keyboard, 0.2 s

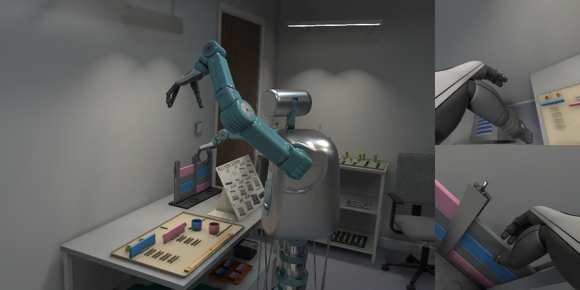R -70 547 2330, -13 99 -1, -91 -12 41, 28, tips 15 25 125, 22 69 126, 4 68 125. L -117 125 1475, 0 100 0, 100 0 -7, 96, tips 15 12 123, 21 -106 124, 4 -106 125. Base. Camera 750, 1 18 98, 100 -4 0

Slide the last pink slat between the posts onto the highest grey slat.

R> r4
